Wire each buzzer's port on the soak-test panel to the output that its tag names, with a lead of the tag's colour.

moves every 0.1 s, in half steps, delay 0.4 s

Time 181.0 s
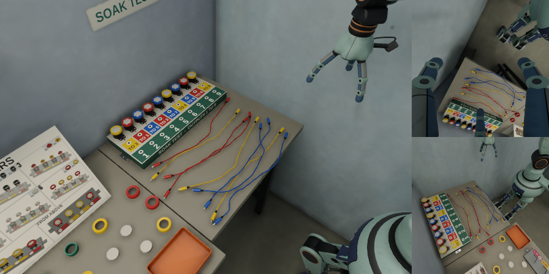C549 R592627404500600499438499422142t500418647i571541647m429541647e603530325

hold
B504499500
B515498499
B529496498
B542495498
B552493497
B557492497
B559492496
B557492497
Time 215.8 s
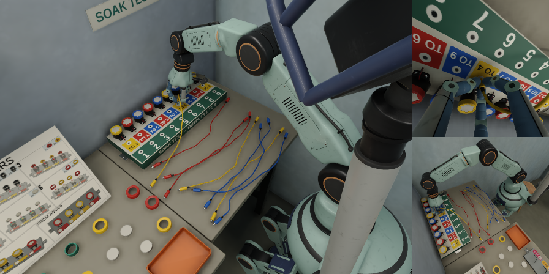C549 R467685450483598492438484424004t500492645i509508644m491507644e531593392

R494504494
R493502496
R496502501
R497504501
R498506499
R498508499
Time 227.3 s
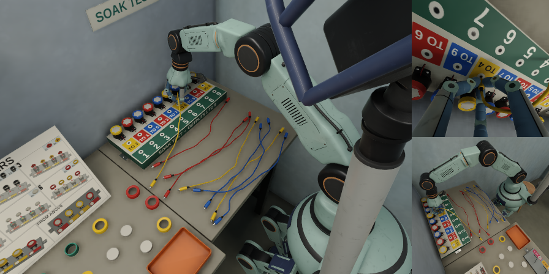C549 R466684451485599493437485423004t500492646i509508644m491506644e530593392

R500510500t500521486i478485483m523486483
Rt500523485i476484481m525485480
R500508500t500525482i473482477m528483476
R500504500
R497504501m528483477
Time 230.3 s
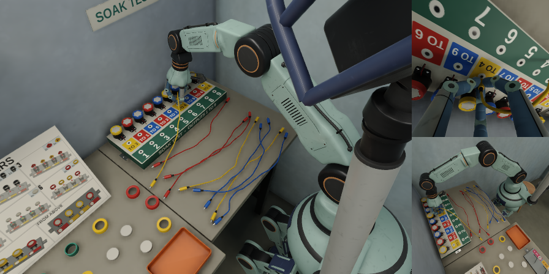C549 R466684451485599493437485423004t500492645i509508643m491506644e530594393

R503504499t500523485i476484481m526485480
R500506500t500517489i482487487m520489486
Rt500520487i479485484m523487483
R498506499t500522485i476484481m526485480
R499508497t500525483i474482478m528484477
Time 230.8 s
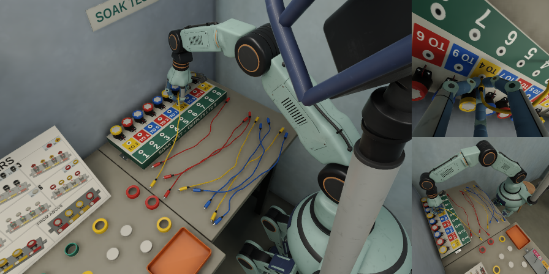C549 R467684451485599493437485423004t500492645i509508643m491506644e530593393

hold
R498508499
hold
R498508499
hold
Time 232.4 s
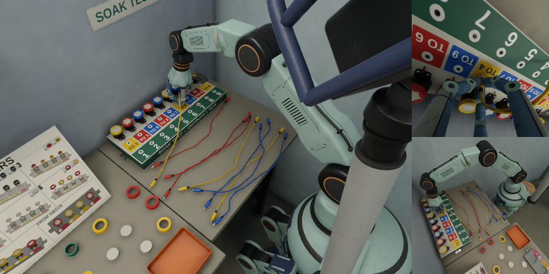C549 R467685451484599493438485423004t500492645i509507643m491506643e530594393

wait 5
R498506499
hold
hold
R497504501
hold
R500502500
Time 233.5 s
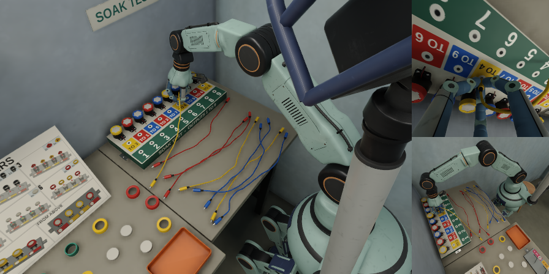C549 R467684451484598492438484423004t500492645i509507643m491506643e531594393

R503500499
R501502498m529485477
R499500497t500523484i477483481m527486479
R496500499t500519488i481486486m522489485
R498502499t500518489i482487487m521490486
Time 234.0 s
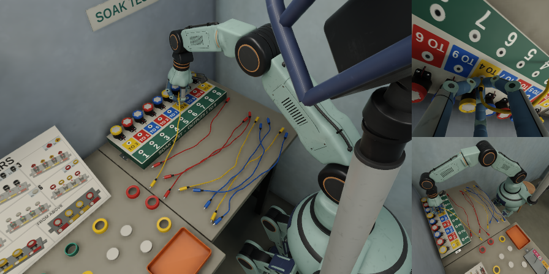C549 R467684451484598492438484423004t500492645i509507643m491506644e531594393

R501506498t500519488i481486486m522489485
Rt500522486i478484483m525487481
R498506499t500524484i475483480m527485478
Rt500525482i474482477m529484476
R496502501t500525483i474482478
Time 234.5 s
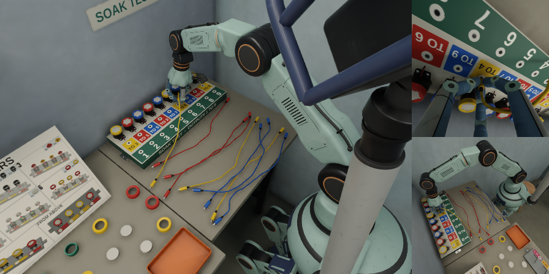C549 R467684451484598492438484423005t500492646i509507644m491506644e531593393

R495502502
hold
R499500502
R499502504
R499504504
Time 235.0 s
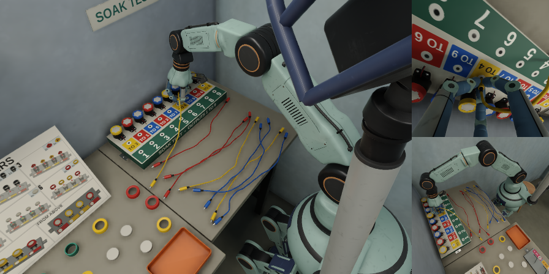C549 R467684451484598492438484423004t500492645i509507644m491506644e530594393

R499506502t500522485i476484481m526486480
Rt500525483i474482478m528485477
R499504502
R501502503
R503504503
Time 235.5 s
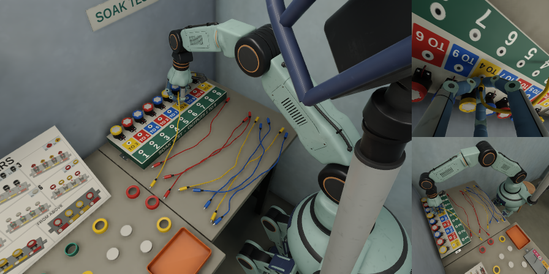C549 R467684451484598492438484423004t500492645i509507643m492506644e530594393

R503502503
R504500501
hold
R503500499
R503500497t500520487i479486484m523487483
R501502496t500517489i482487487m520489486
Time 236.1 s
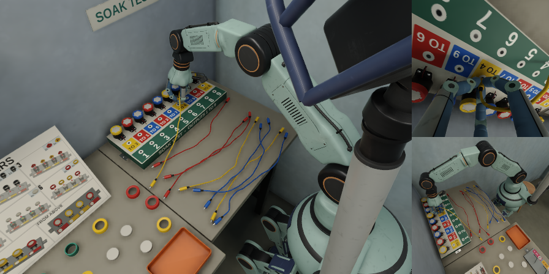C549 R467684451484598492438484423004t500492645i509507644m492506644e531594393

R501504498
R500506500t500519488i480487485m522488484
R498506499t500522486i477485483m524487482
Rt500524483i474484479m527485478
R496504499t500525483i473483478m528485477
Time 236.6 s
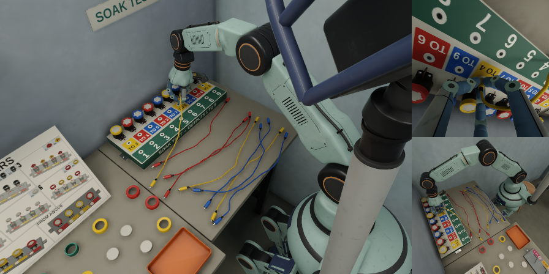C549 R468684451484598492438484423004t500492646i509507644m491506644e531593393

R497502497
hold
R497500497
R495500496
R496502499
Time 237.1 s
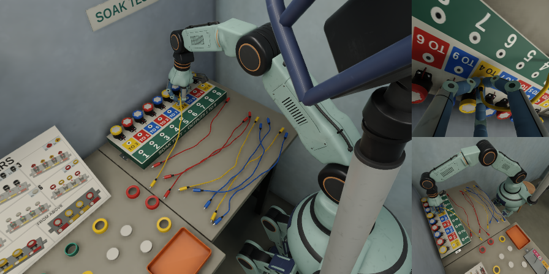C549 R468684451484598492438484423004t500492645i509507644m491506644e531593393

R498504499
R500506500
R499506502
hold
R498504499
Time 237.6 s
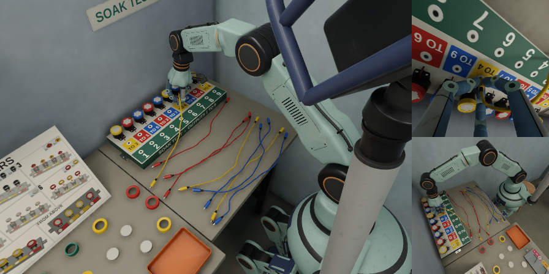C549 R467684450484599492438484423004t500492645i509507644m491506644e531593393

R496502499
R496502501
R495500502
R495502502
R496504499
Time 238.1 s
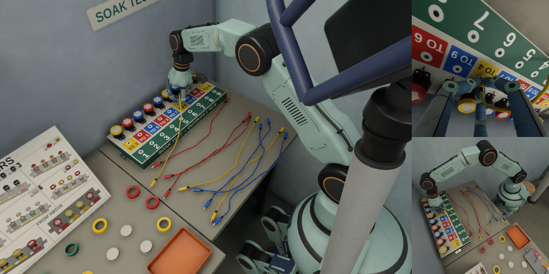C549 R467684450484598492438484423004t500492645i509507644m491506644e531593393

R498506499
R500508500
R500506500
R499504502
R497504503
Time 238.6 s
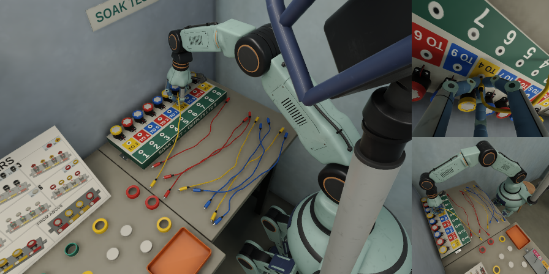C549 R467684450484598492438484423004t500492645i509507644m491506644e530594393

R497502503
R501500504
R501502504
R499500504
R501500504t500522485i476484481m525486480
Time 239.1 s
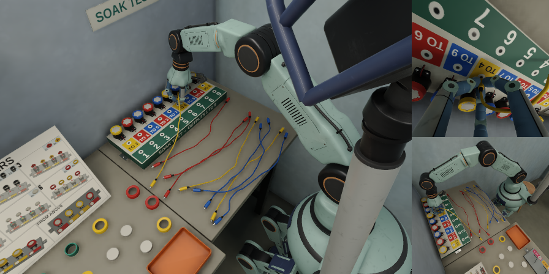C549 R467684451484598492438484423004t500492645i509507643m491506644e530594393

Rt500525483i473483478m528484477
R499504502t500523485i476484481m525486480
R500506500t500525483i473483478m528484477
hold
hold
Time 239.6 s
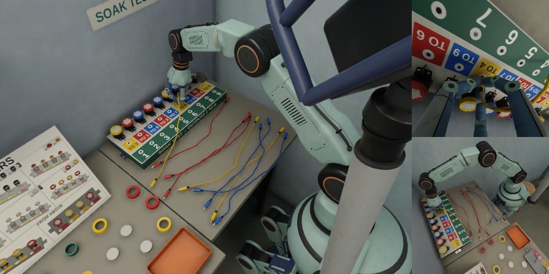C549 R467684451485598492438484423004t500492645i509507644m491506644e530594393

hold
R502502501
hold
R502502501
R504500501
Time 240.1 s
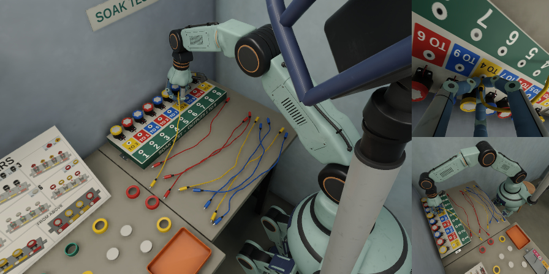C549 R467684452484598492438484423004t500492645i509507643m491506644e530594393

R504502499
R503506499t500523485i475484480m526486479
Rt500519489i480487486m521488485
R500506500t500521486i477485482m524487481
Rt500524484i474483479m527485478
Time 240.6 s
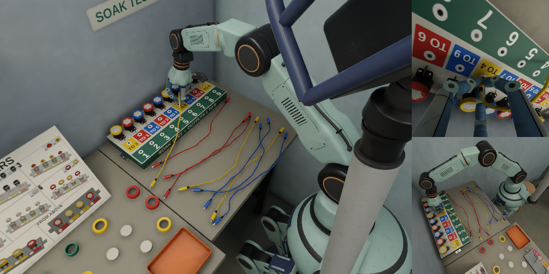C549 R467684452484598492438484423004t500492645i509507644m491506644e531594393

R501506496t500525482i473483477m528484476
R501504496t500525483
Rm528485477
R503502497i474483478m527484478
R504500495
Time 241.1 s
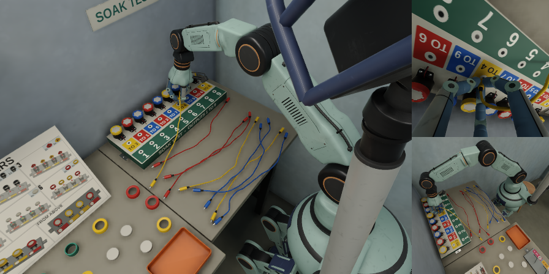C549 R468684452484598493438484423004t500492646i509507644m491506644e531594393

R501502496
R499500497t500523484i476484480m525485480
R499500497t500519488i480487486m521488485
R498502499t500518489i482487487m520489487
R498504499m519489487
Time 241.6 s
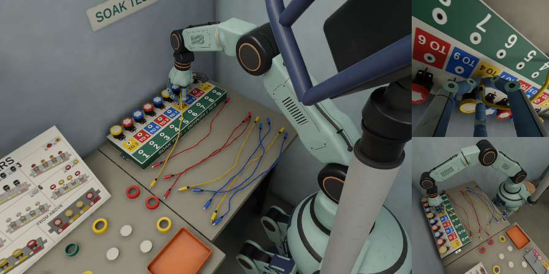C549 R468684451484598492438484423004t500492646i509507644m491505643e531593393

R500506500t500519488i480486485m521488485
R500506500t500522485i477485482m524486481
R498506499t500524483i475483479m527484478
R498508499t500525482i473483477m528484476
Rm528484477
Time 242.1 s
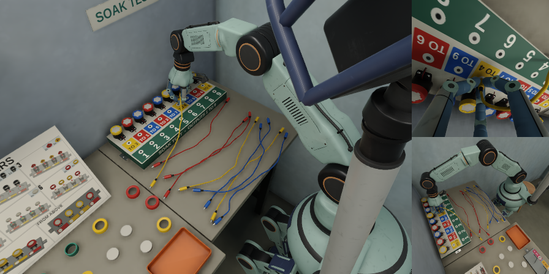C549 R468684451484598492438484423005t500492646i509507644m491506644e531593393

R500508500i474483478
R500510500
hold
R500512500
hold
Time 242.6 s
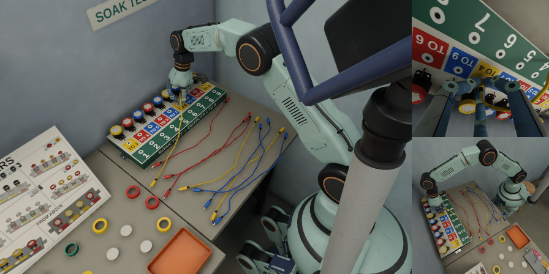C549 R468685451484598493438484423004t500492645i509508643m491505644e531593393

R500514500498500499500
R500514500497500501500
R500514500
hold
R499516497498500499500
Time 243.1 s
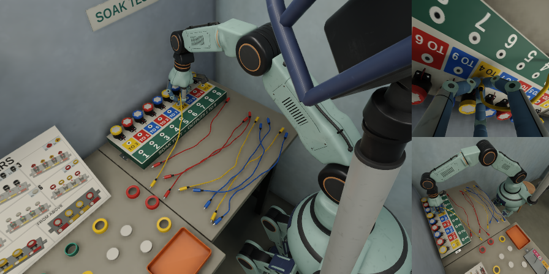C549 R468685451484598493438484423004t500492645i509508643m491505643e531593393

R499516497497500501500
R500512500
R500510500
hold
hold
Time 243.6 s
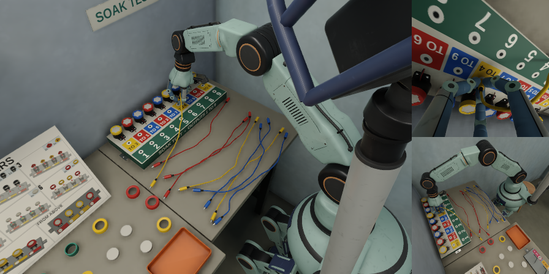C549 R468685451482598491438482424004t500492645i509508643m491505643e531593393

hold
R499512497501500498500
R499514497501500496500
R499520497502500494500
R498524499502500494500
R498526499502500494500
R501526498501500496500
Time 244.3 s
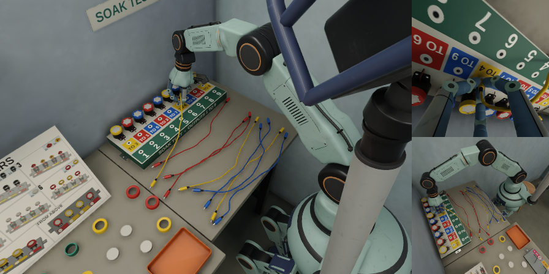C549 R468685451482598491438482424004t500492645i509508643m491505643e531593393

R501526498
hold
hold
R499514497
R499506497501500498500
